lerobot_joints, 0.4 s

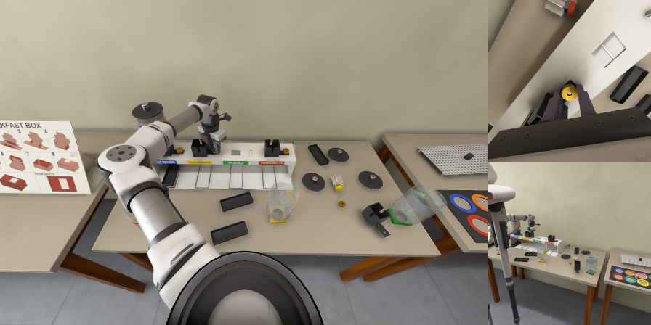R joints -50 91 99 75 87 81 10, 839 137 150, 1 0 -100, -56 -83 0, 27. Torso joints 665. Base. Head 1 49. Camera 248 1 734, 66 1 -75, 1 -100 0
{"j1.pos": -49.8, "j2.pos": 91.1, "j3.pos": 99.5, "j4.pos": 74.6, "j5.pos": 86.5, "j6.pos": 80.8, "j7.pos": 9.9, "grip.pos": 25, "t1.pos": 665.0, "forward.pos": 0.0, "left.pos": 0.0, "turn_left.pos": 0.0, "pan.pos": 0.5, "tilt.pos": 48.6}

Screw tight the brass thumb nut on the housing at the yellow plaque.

{"j1.pos": -49.8, "j2.pos": 90.7, "j3.pos": 99.0, "j4.pos": 74.8, "j5.pos": 87.2, "j6.pos": 81.2, "j7.pos": 64.8, "grip.pos": 15, "t1.pos": 665.0, "forward.pos": 0.0, "left.pos": 0.0, "turn_left.pos": 0.0, "pan.pos": 0.6, "tilt.pos": 48.6}
